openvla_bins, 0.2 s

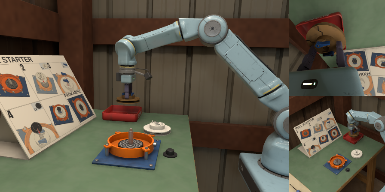R -72 -3 922, -2 98 18, -15 17 -97, 55. Base. Camera 275, 3 -98 -18

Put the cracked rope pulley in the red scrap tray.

115 134 148 128 128 128 159 128 128 128
